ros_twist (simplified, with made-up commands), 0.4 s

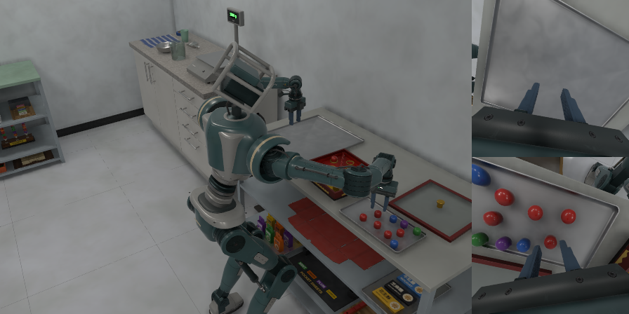R 435 -396 55, 0 -2 -100, -53 85 -2, 36. L 519 281 132, 1 0 -100, 98 20 1, 43. Base. Camera -672 -1299 1118, 40 76 -52, 87 -49 -5

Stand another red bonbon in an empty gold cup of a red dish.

right_twist: {linear: {x: 0.004, y: 0.003, z: -0.046}, angular: {x: 0.00, y: 0.00, z: 0.00}}
right_gripper: {position: 0.036}
left_twist: {linear: {x: 0.000, y: 0.000, z: 0.000}, angular: {x: 0.00, y: 0.00, z: 0.00}}
left_gripper: {position: 0.043}
cmd_vel: {linear: {x: 0.000, y: 0.000}, angular: {z: 0.000}}
